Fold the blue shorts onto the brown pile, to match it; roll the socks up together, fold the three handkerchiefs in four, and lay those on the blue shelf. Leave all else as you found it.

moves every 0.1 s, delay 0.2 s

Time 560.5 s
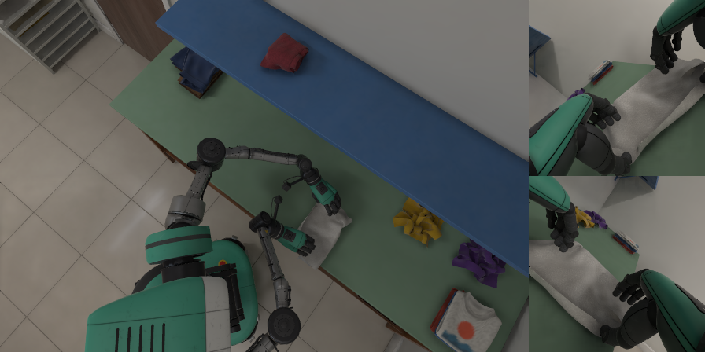C574 R534796272534593485584463461050t517515624i521580625m504579625r488580622l472582609e510741208 L557795305524593471442537572053t513488623i521420625m504421625r487420622l473418609e452742341

Rt500485499 Lt502505500
Rt499485499 Lt502505500
R497503502t499486500 L499501501t502504500
R498500501500499501500t499488500 L499498501
R499496501501499503500t499489500 L499495502t502503501
R500492500501498505500t499491499 L500491501502499502500t501501501
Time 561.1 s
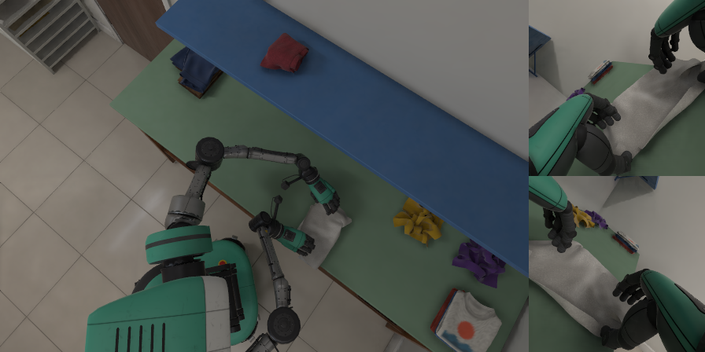C574 R534796272534593485584463461050t517514623i521580625m504579625r488580622l472582609e510741209 L556796306524593471442537572051t515487622i521420625m504421625r487420622l473418609e451742341

R502489498502498506500t499499500 L500488499504498504500t499497501
R504488497503498508500t499507501e510502486 L502488496507497506500t499496501
R505490496504499510500t499509501 L504490496508496508500t499497501
R504494496504499510500t500507501 L506492495508496508500
R504496497503499508500 L506494496508496507500
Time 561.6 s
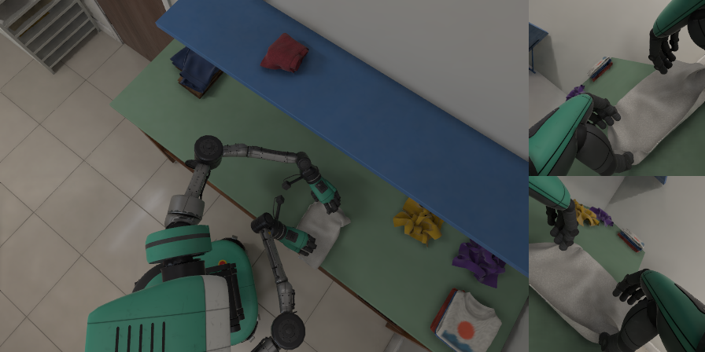C574 R534792272526596489588472463058t515507623i521580625m504579625r488580622l472582609e513740205 L555791306520595477438531572052t516488624i521420625m504421625r487420622l473418609e451739342

R503497499502499506500 L505497496506497505500t499500500
R502498499502499504500e504494495 L503498497504498503500
hold
L500499500501500500500
hold
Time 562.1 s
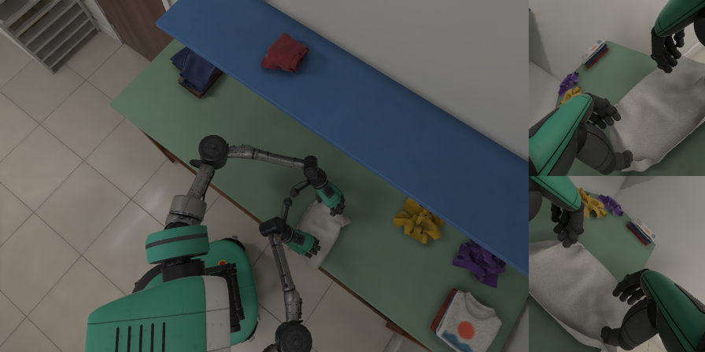C574 R535790271513599495592486463051t515514624i521580625m504579625r488580622l472582609e517740199 L558789304510599489431515571051t515486624i521420625m504421625r487420622l473418609e456736341

L500500499
L501500499500500501500
R501500499500499502500 L502500498501501502500
R501500497501498504500 L504501497503503503500
R502501495502496507500 L507503495505505504500
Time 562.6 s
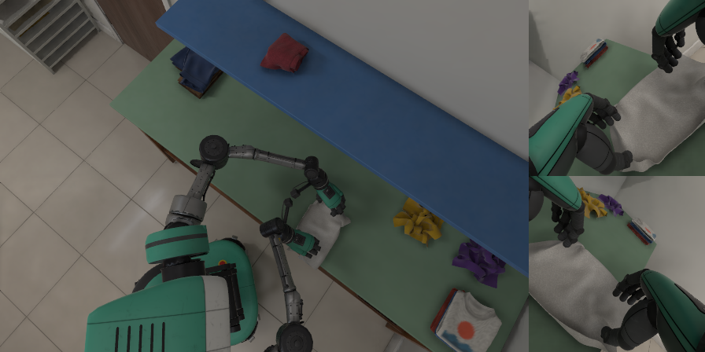C574 R535790271512599495592487464051t515514624i521580625m504579625r488580622l472582609e517739199 L558789304509599490431513571051t515486624i521420625m504421625r487420622l473418609e457736340

R502503494503495509500 L508505494507506506500
R502505494503495510500 L508506494508506507500
R502507494503496509500 L507508495508505506500
R501510494502497508500 L505511495507504505500e519496491
R500512494502498508500 L504512496506503505500
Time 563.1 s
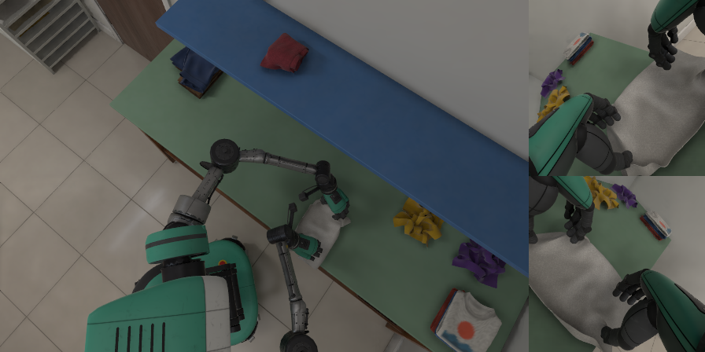C574 R536791269499600500595501470051t515514624i521580625m504579625r488580622l472582609e520740193 L561791302499600500437499578051t515486624i521420625m504421625r487420622l473418609e465736337

R500512495502499506500 L502511498505502504500
R500510496502499505500 L501509499504501503500
L500505499
R499501500
hold
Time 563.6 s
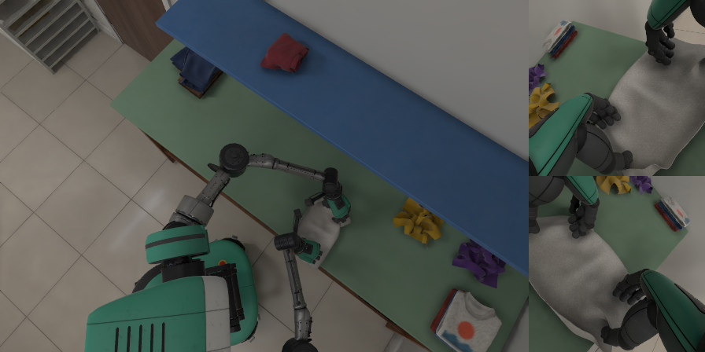C574 R536797267488599503595512473051t515514624i521580625m504579625r488580622l472582609e522744187 L562797301492599509441488580051t515486624i521420625m504421625r487420622l473418609e473735333

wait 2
L500500500
R500501500 L500501500
R500502500
L500502500
R499501500
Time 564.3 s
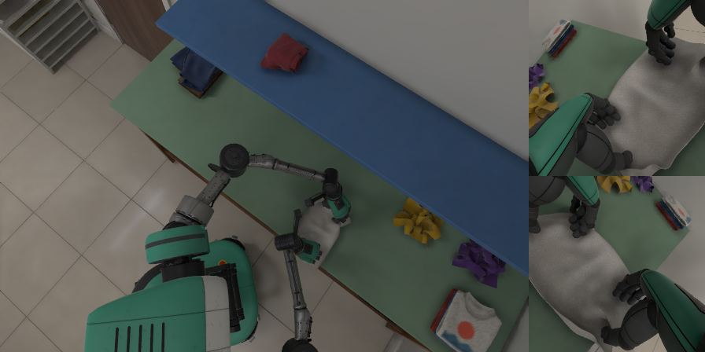C574 R536797267488599503595513473051t515514624i521580625m504579625r488580622l472582609e522745187 L562797301492599509441488580051t515486624i521420625m504421625r487420622l473418609e473735333

R499502500
hold
R500502500
Ri499499500 L499502500
hold
Li501500500
Rm500500501
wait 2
Ri500499501m500501500
R500502499 L501502500
R502502498 L502502499
R504502496 L504502496
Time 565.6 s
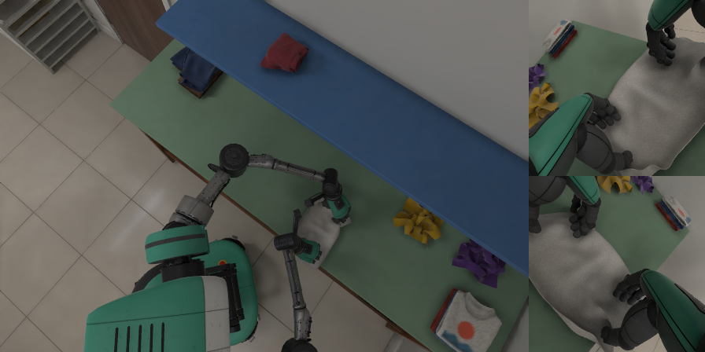C574 R536798267489599503596512473051t515514624i521579625m504579625r488580622l472582609e522745187 L562797301493599509440488579050t515486624i521421625m504421625r487420622l473418609e473735333

R506502494 L507503495i500498501
R508502493i500502500 L509503494m500499501
R509502493 L509503494i499495501
R508502494i500504499 L508503493
R508502494i500505499 L508503493i499494500
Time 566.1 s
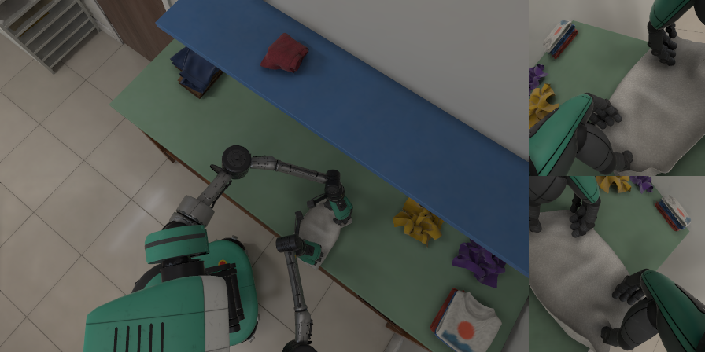C574 R538798265488599504596512473049t515514624i521576626m504579625r488580622l472582609e522745184 L565797299493599509441488580049t515486624i522424625m504421625r487420622l473418609e476736331

R509502494i500506500 L508503493i500494500
R509502494 L509503493i500493500m501497501
R508502494m499502501 L509503494
R508502493i500504501 L508504493
R509503493 L508504494i500495500
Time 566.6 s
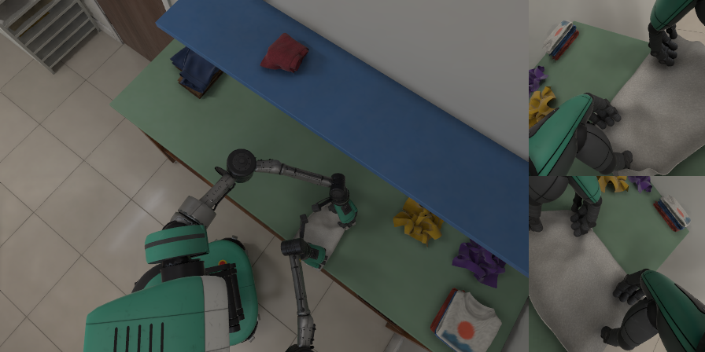C574 R541798262488599504596512473050t515514624i521579625m504578625r488580622l472582609e523745182 L569797296493599509441488580050t515486624i521421625m504422625r487420622l473418609e479736328

R510503493i500504501m500502501 L509503493m499497500
R510503494i500505500 L509503493m499496500
R510503493m500503501 L509504493
R509503493i500506500 L508504494
R508502494 L507503494
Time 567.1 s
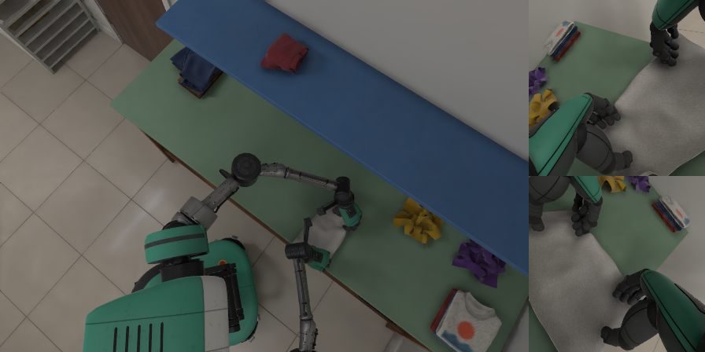C574 R545798259489599504596512473050t515514624i521578625m504578625r488580622l472582609e524745178 L573797293493599509441488580051t515486624i521420625m504420625r487420622l473418609e484737324

R506502496m500504501 L506503495
R505503497 L505503496i500496501
R504503497 Lm500499501
hold
Rm500504500
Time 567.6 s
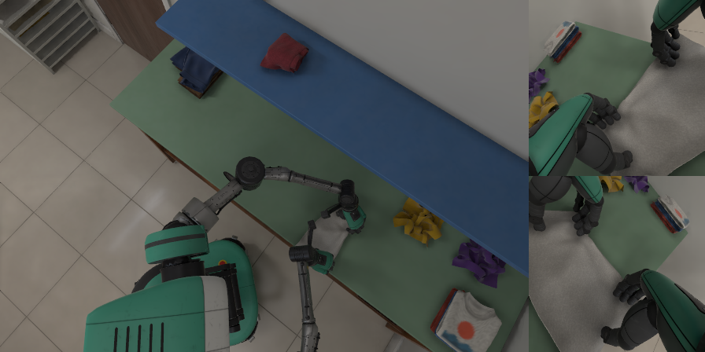C574 R547798257488599504596512473051t515514624i521580625m504579625r488580622l472582609e524745177 L576797290493599509441488580052t515486624i521420625m504419625r487420622l473418609e486737322

hold
Ri500503500 Li501496500
Lm499500500
hold
Ri500502501
Rm501502501
R503502498 Li500496499
R504502497 Lm500501500
R506502495i500503500m500501501 L501503499m501501500
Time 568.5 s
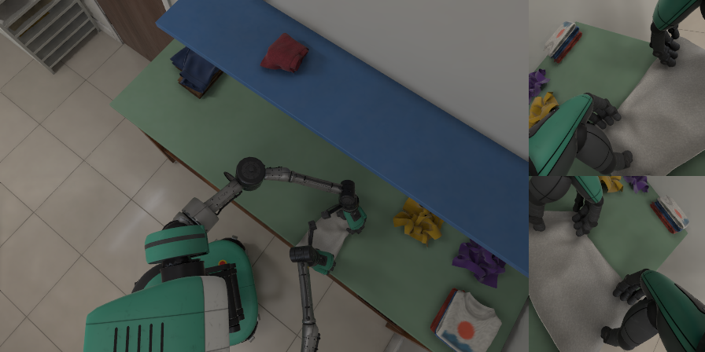C574 R548798257489599504596512473052t515514624i521580626m504581625r488580622l472582609e525745177 L576797290493599509441489580051t515486624i521420626m503420625r487420622l473418609e486737322

R507502493 Li500498500
R508502493
R508503493m499502500 Li500499501
R508503493m499502500 L500503499
R508502493i500503499 L501503499m500499501
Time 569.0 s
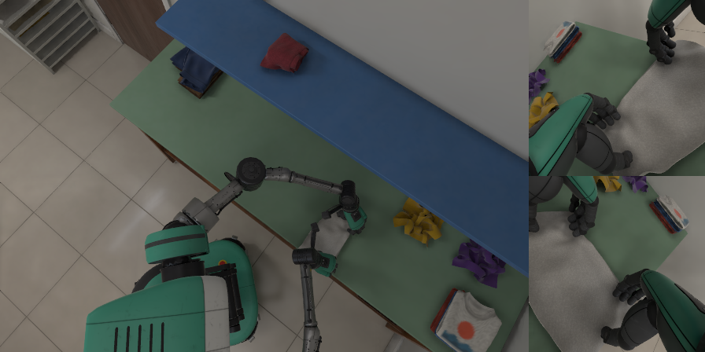C574 R550798255488599504596512473051t515514624i521579626m505579626r488579621l472582609e525744174 L576797290493599509441488580051t515486624i521419625m504421625r487420622l473418609e486737322

R507502494r499502500
R505503496r499503501 Li500499500
R503502498
R502502499r500503501
Ri500501501 Lm499498500
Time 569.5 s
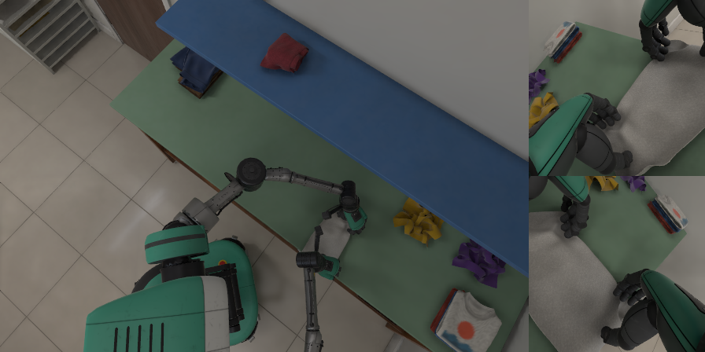C574 R553798253488599504595512473051t515514624i521581625m504579625r487579621l472582609e525744173 L576797290493599509441488580050t515486624i521420625m504422625r487420622l473418609e487737321

Rr501500500 Li500499500
Ri500501501 Lm499497500
R501500499r500499499 L500500500
R501494499i500501500 L500494500
R501487499499499499500 L500488500500498499500
R500481500499496497500i500499500 L499482500498495498500m500501500
R498480498500493495500m500499500 L498480499497492496500i500501500m501501500
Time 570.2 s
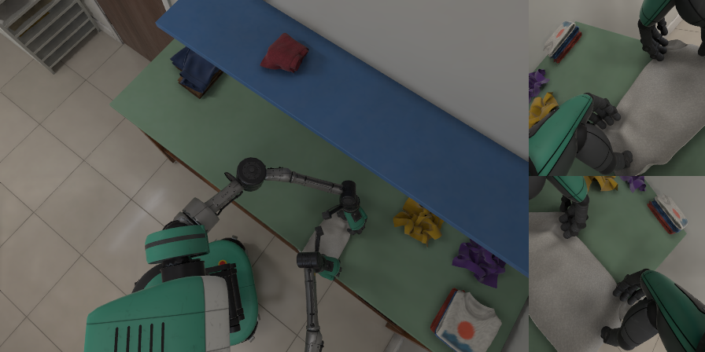C574 R553797252488599503595512473052t515514624i521581626m504581625r487580621l472582609e525744172 L576796290492599509441488580052t515486624i521420625m503419625r487420622l473418609e487737322

R498481495500490493500 L496481499496489494500
R497483492500489492500 L494484498495488493500
R497485489499488491500 L492486497494487493500m500501500
R497487486499488491500 L491487495494487494500
R497489483499488492500e502489474 L489489494495487494500
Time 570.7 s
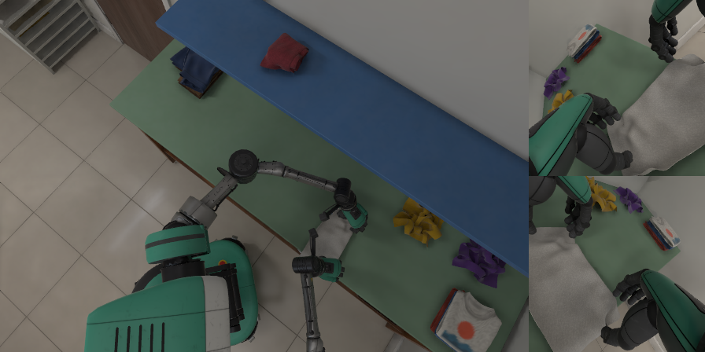C574 R553788250498600502599502486051t515514624i521580626m504580626r487580621l472582609e527740168 L575788289499600503429497570051t515486624i521420625m504420625r487420622l473418609e479734328

R496491482500489492500 L488491494495488494500e479494513
R496494482500490493500 L487494494495490494500
R496496484499492494500 L489496494496492495500
R497499487499494496500 L491499495497493497500
R498500491500496498500 L495500497498496498500
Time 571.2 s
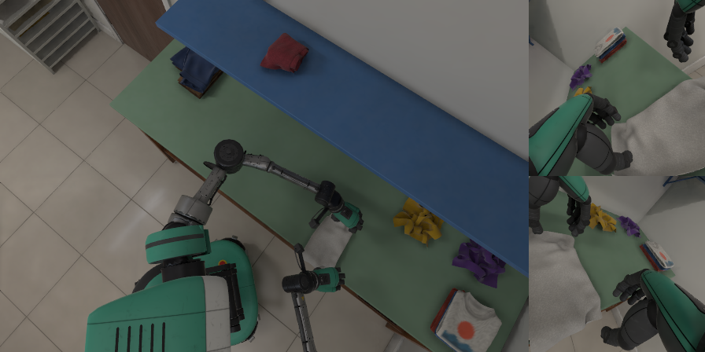C574 R552782242513599501599487506051t515514624i521580626m504580626r487581621l472582609e527735154 L571782287511599495416512552051t515486624i521420625m504421625r487420622l473418609e468732336

R500500496500498499500 L498500499499498499500
hold
hold
hold
hold
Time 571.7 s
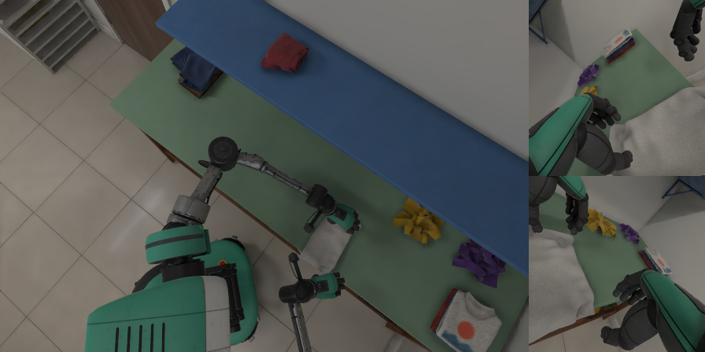C574 R551782238517598502598483512051t515514624i521580626m504580626r487581621l472582609e526735149 L568782285515599493413517546051t515486624i521420625m504421625r487420622l473418609e465732338

hold
B499496505
B498490515
B498481528
B497473540
B496465551
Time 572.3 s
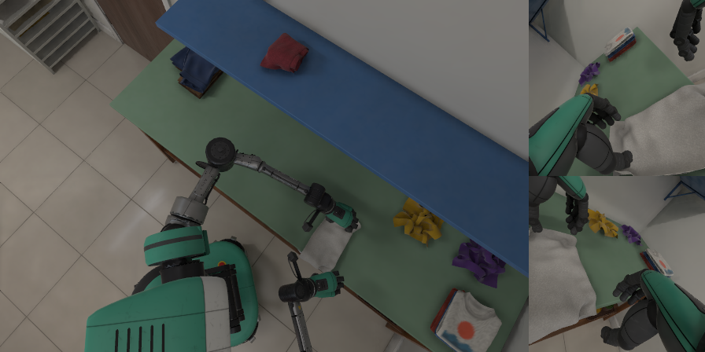C574 R550782240517599502597483516051t515514624i521580626m504580626r487581621l472582609e529735149 L565782287515599493411517542051t515486624i521420625m504421625r487420622l473418609e460732335

B495459561
B495453569
L500500499 B495449575
B495446579
B495445582
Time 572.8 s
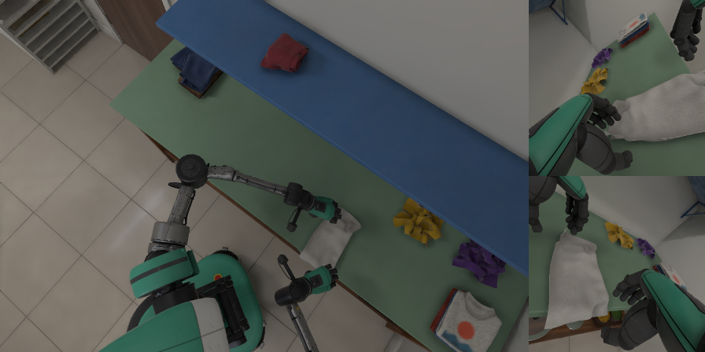C574 R545782244516599505592483535051t515514624i521580626m504580626r487581621l472582609e540735151 L550782294516599496405517524051t515486624i521420625m504421625r487420622l473418609e441732323

B495444583
B495445581
L500500500 B495448577
B496452571
B496457563
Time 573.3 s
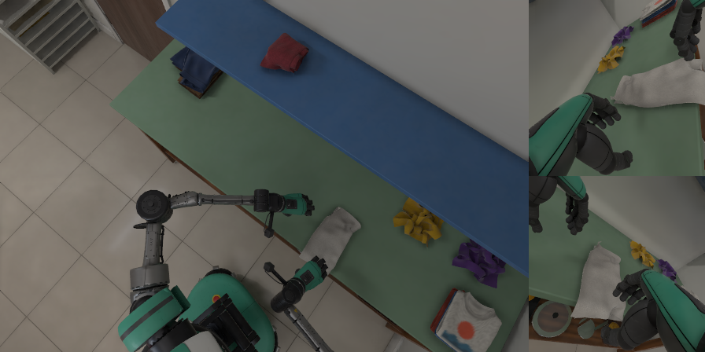C574 R535782249514598510578483560051t515514624i521580626m504580626r487581621l472582609e557735158 L527782298517599501401517496051t515486624i521420625m504421625r487420622l473418609e413732295

B496463554
B496471544
B497479532
B498487519
hold
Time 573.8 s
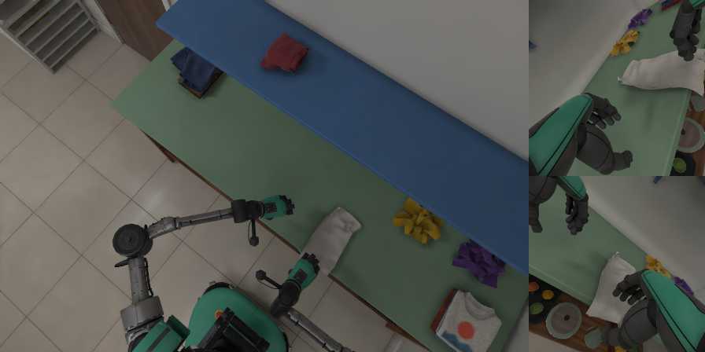C574 R529782251512599513565483574051t515514624i521580626m504580626r487581621l472582609e569735167 L511782297516599505404517477051t515486624i521420625m504421625r487420622l473418609e399732269

hold
hold
hold
hold
hold
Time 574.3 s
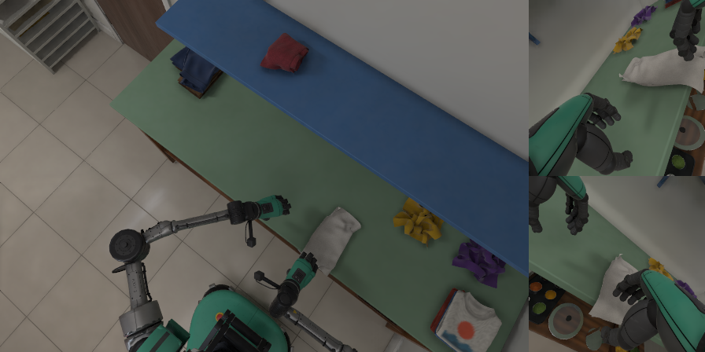C574 R528782251512599513563483575051t515514624i521580626m504580626r487581621l472582609e570735169 L509782297516599505405517475051t515486624i521420625m504421625r487420622l473418609e397732265

hold
hold
R504500496502498499500t500501500i500499500m500499500r500497500l501498500 L502498493501499497500t500504500i500496500m500496500r500496500l500496500
R509500491505496497500t500506499i500497499m500498499 L505497486502497495500t500505500i500495500m500495500r500495500l500497500
R515500486508494495500t500502500i500498500m500497500r500498500 L508496477503495491500l500497500
R518500483511492494500t500504500i500497500m500498500 L510496471504493489500l500498500
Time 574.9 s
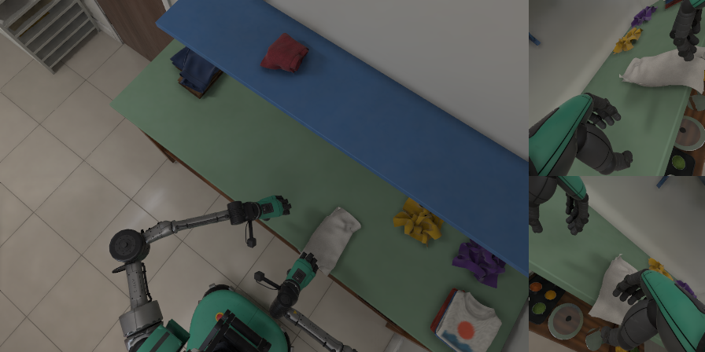C574 R528782251512598514563482576051t515514624i521580626m504580626r487580621l472581609e571735167 L509782296517598505405518474052t515487624i521420625m504420625r487419622l472417609e397732265

R518501482512492493500t500499500i500499500 L510497468505493487500
R517502482512491493500t500499500 L510498468505493487500
R515502484511491493500i500501500e512501462 L509499470505493487500
R513503485511492493500e509501464 L509500471505493487500
R510503487512493494500 L508501472505494487500
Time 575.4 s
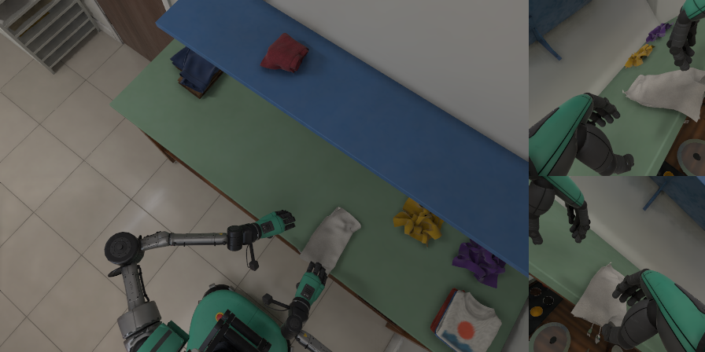C574 R538782242520591535547459578045t515517624i521576625m504577625r487578621l473580609e580736146 L515780281536592517415540465060t515491624i521415625m504416625r487415622l472413609e391738263

R509504488513493494500 L507502473506495486500
R508506489514494494500 L505506473507496486500
R506508489515496494500 L504509472508497486500
R505511490515496495500 L504512472508497486500e505529492
R504513490515496495500 L504515473508497486500e507530492
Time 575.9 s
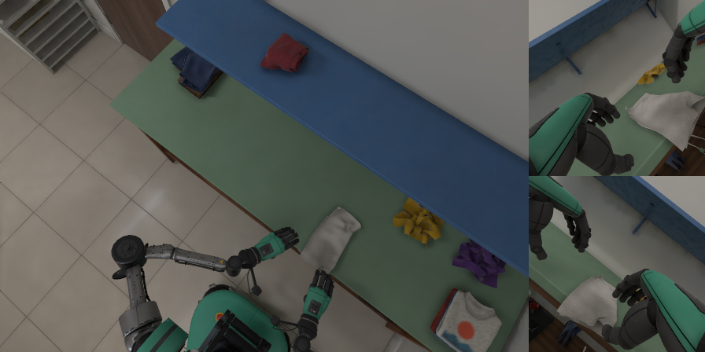C574 R543784237525578557532437571046t515517624i521577625m504577625r487578621l473580609e581741131 L519781268555578530431562463060t515491624i521415625m504416625r487415622l472413609e391751259

R504514491515496495500 L504518475508497487500
R504515492515496494500e498512493 L504520478508497487500
R503515494515496494500 L505520482508497486500
R502515495515496495500 L506520484508498486500
R502515496515497495500 L507520488509499487500
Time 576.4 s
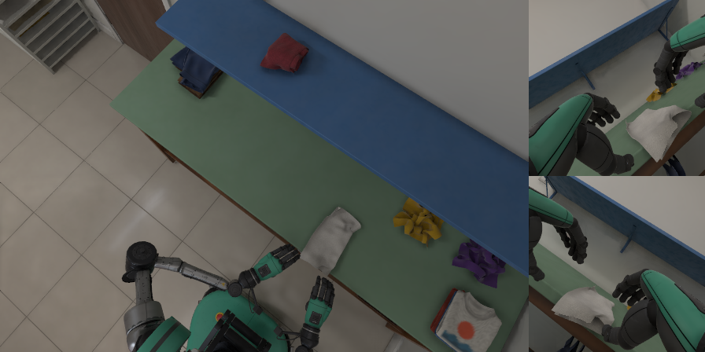C574 R545789233528560575521420556046t515517624i521577625m504577625r487578621l473580609e580747125 L521788256568560541448580469061t515491624i521415625m504416625r487415622l472413609e395764255

R502515497515499495500 L508520491509499487500
R501516499515500495500 L508521493509499486500
R502516500515500495500 L507521494509500486500
R502515500514500496500 L506520494508500488500
R502513500512500497500e491516517 L504518495507500490500
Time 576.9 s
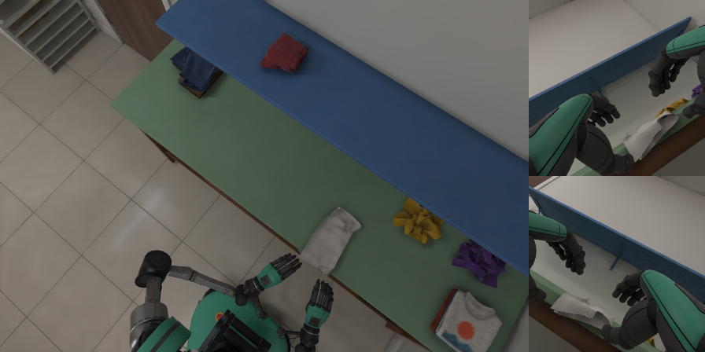C574 R547797232530532590510405531046t515517624i521577625m504577625r487578621l473580609e576758131 L525798250580532551473595483061t515491624i521415625m504416625r487415622l472413609e405779247

R501510501509500497500 L503514497505500492500
R500507501507500498500 L502510498504500494500
L501505499
hold
hold
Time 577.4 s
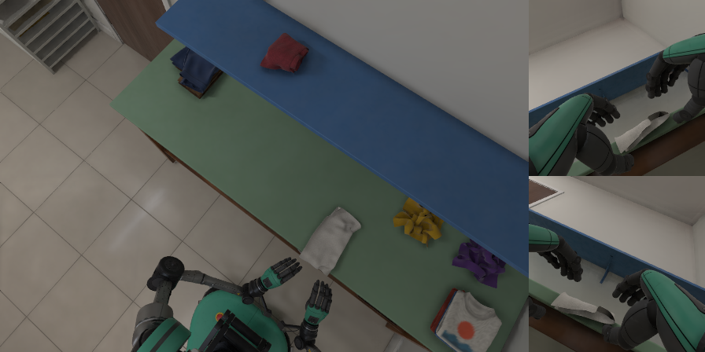C574 R547802232530515594505401514046t515517624i521577625m504577625r487578621l473580609e573763136 L527805248584515552488599492061t515491624i521415625m504416625r487415622l472413609e411784244

hold
L500500501
L502500502
L504500503
L505500504
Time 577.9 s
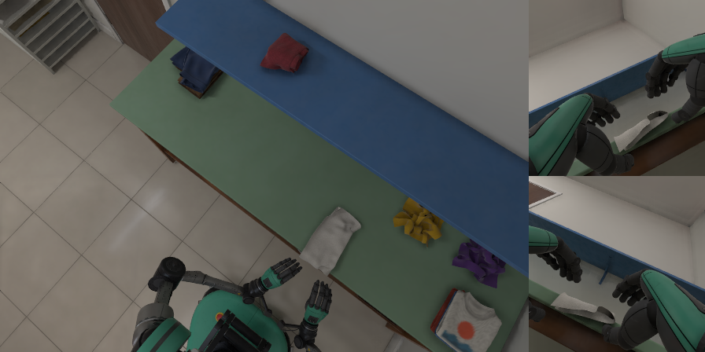C574 R547802232531514594505401513046t515517624i521577625m504577625r487578621l473580609e573764137 L527805248584514553488599493061t515491624i521415625m504416625r487415622l472413609e412784243

L504500504
L504499504
R500500500 L504500504
L504500505
L504500504
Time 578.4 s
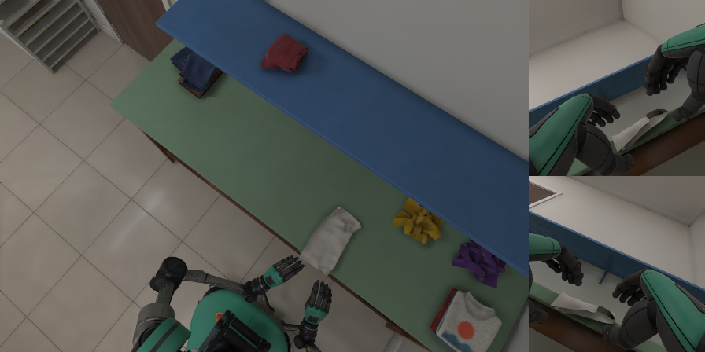C574 R547802232531514594505401513046t515517624i521577625m504577625r487578621l473580609e573764137 L529805250584514553488599493061t515491624i521415625m504416625r487415622l472413609e413784243

L504500504
L504500504
L504500504
L504499504
L504499504
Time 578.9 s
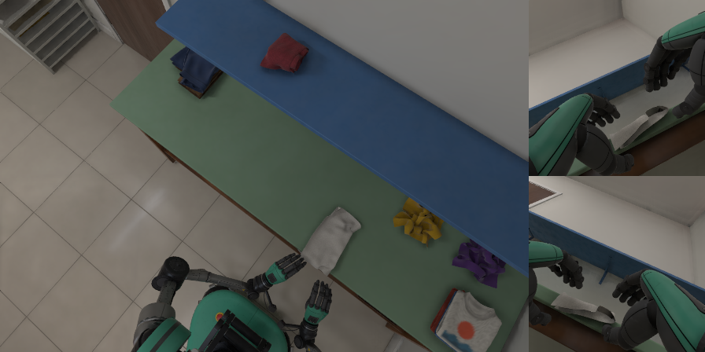C574 R547802232531514594505401513046t515517624i521577625m504577625r487578621l473580609e573764137 L532805253584514553488599493061t515491624i521415625m504416625r487415622l472413609e415784244

L504500504
L504500504
L504500505
L504499505
L504500504
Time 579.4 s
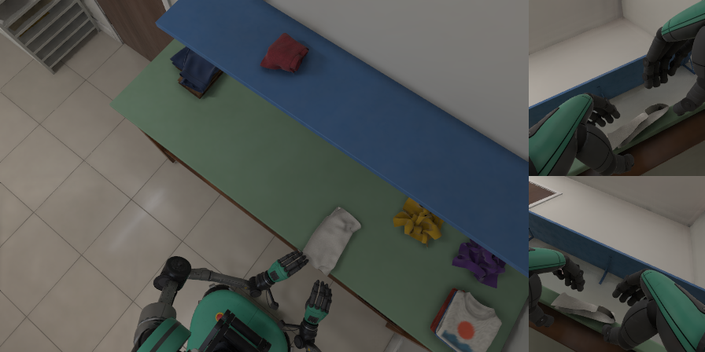C574 R547802232531514594505401513046t515517624i521577625m504577625r487578621l473580609e573764137 L534805255584514553488599493061t515491624i521415625m504416625r487415622l472413609e417784244

L504500504499500500500
L503500503
hold
L500500501
hold
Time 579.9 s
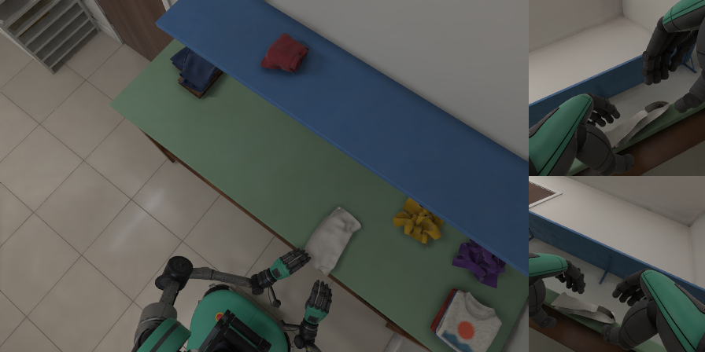C574 R547802232531514594505401513046t515517624i521577625m504577625r487578621l473580609e573764137 L536806257584514552488599492061t515491624i521415625m504416625r487415622l472413609e418784244

hold
L500497499t500495500i500504500m500504500r500504500l500504500
L500496499501500500500t500494500i500505500m500505500r500505500l500505500e501497504
L500495499i500505500m500505500r500505500l500505500
L500496499t500496500i500505500m500505500r500505500l500505500
L500496499t500496500i500505500m500505500r500505500l500505500
L499496499t500496500i500505500m500505500r500505500l500505500
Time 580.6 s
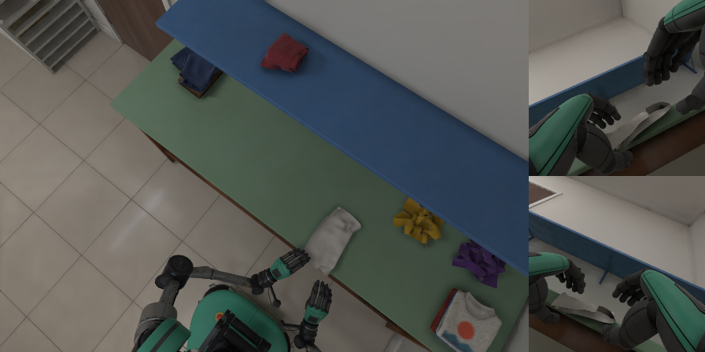C574 R547802232531514594505401513046t515517624i521577625m504577625r487578621l473580609e573764137 L536804257584514553488599493051t515486624i521420625m504420625r487419622l472418609e419783245

L499496498t500496500i500505500m500505500r500505500l500505500
L499496498t500496500i500505500m500505500r500506500l500505500
L498496498t500496500i500505500m500505500r500506500l500505500
L498497498t500496500i500505500m500505500r500506500l500505500
L498497498t500496500i500505500m500505500r500506500l500505500
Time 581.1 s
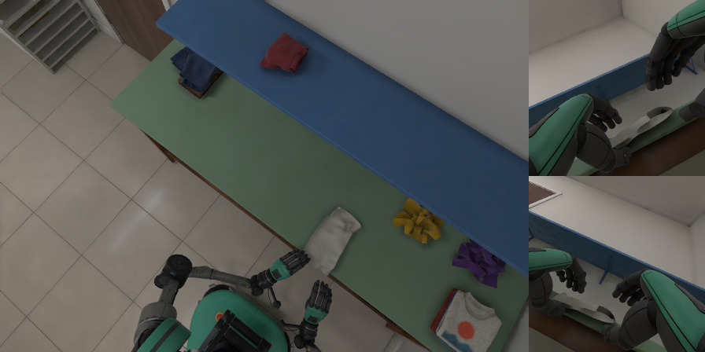C574 R547802232531514594505401513046t515517624i521577625m504577625r487578621l473580609e573764137 L536802256584514553488599493037t515480624i521428625m504428625r487427622l472426609e418783246

L499497498t500496500i500505500m500505500r500506500l500505500
L499497499t500496500i500505500m500505500r500506500l500505500
L499498499t500496500i500505500m500505500r500506500l500505500
L499498498t500495500i500505500m500505500r500506500l500506500
L499498498t500495500i500505500m500505500r500506500l501506500
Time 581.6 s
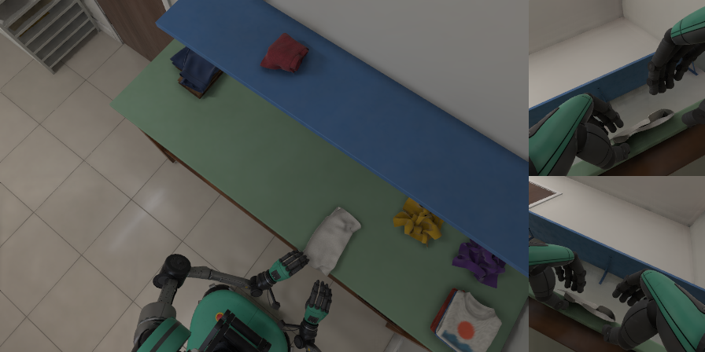C574 R547802232531514594505401513046t515517624i521577625m504577625r487578621l473580609e573764137 L535801255584514553488599493024t515475624i521436625m504436625r487437622l472434609e417783246

Lt500495500i500506500m500505500r500506500l501506500
Lt500495500i500506500m500505500r500506500l500506500
Lt500495500i500506500m500506500r500506499l500505500
Lt500495500i500506500m500506500r500506499l500506500
Lt500495500i500506499m500506500r500505500l500506500
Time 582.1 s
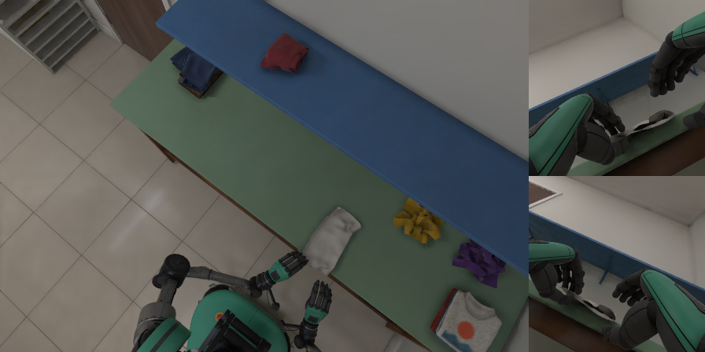C574 R547802232531514594505401513046t515517624i521577625m504577625r487578621l473580609e573764137 L534800255584514553488599493009t515468624i521444626m504444626r487446622l472443609e416783246

Lt500495500i500506498m500506499
Lt500494499m500505499
Lt500495499i500503499m500502499
Lt500490497i499505499m500504498
Lt501484494i499509497m500505497
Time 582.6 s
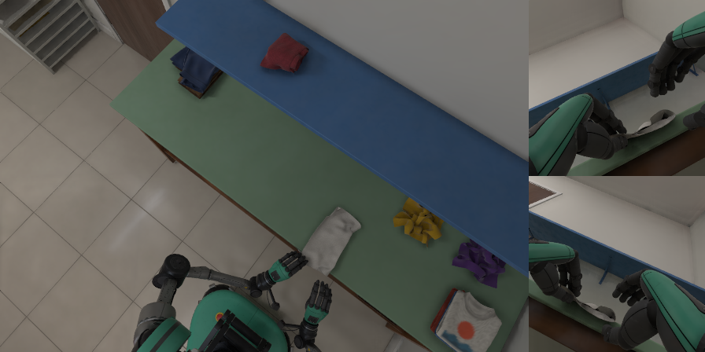C574 R547802232531514594505401513046t515517624i521577625m504577625r487578621l473580609e573764137 L534800255584514553488599493000t515464625i521449626m504450627r487453622l472451609e416783246

Lt502479492i499511495m501507496
hold
hold
Li497511496
hold
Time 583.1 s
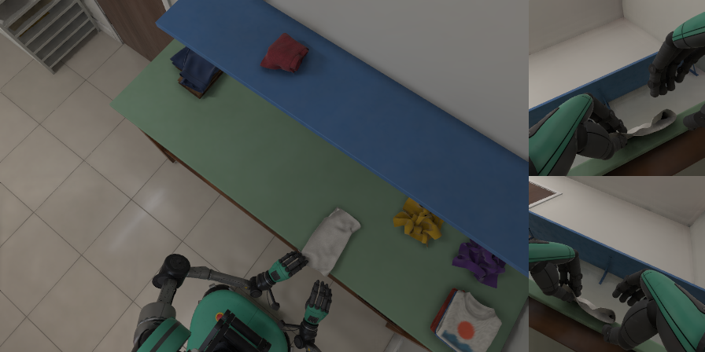C574 R547802232531514594505401513046t515517624i521577625m504577625r487578621l473580609e573764137 L534800255584514553488599493000t516462625i523449626m505451626r487453622l472451609e416783246

hold
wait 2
R501501502 L499500499
R503503505 L498500498
R505505509500500499500 L498500497
R506505511 L497500497
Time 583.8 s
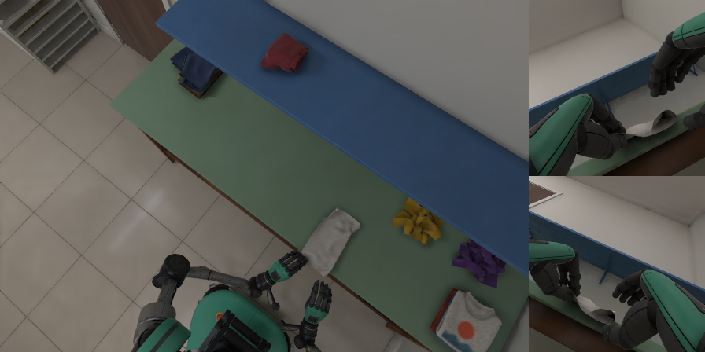C574 R548802232531514594505401513046t515517624i521577625m504577625r487578621l473580609e573764137 L534800255584514553488599493000t515462625i520449626m505451626r487453622l472451609e416783246

R506503512 L497500497
R507501511 L497499497
R507499511 L498499497
R506499510
R505500507 L499500499
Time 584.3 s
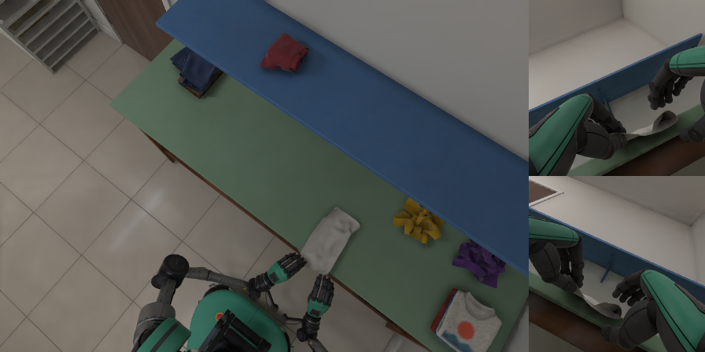C574 R551804238531514594504401513046t515517624i521577625m504577625r487578621l473580609e572765140 L533801253584514553488599493000t515462625i520449626m505451626r487453622l472451609e415783246

R503500505 L499500499
hold
hold
hold
R501498499t500503500i500497500m500496500r500497500l500498500
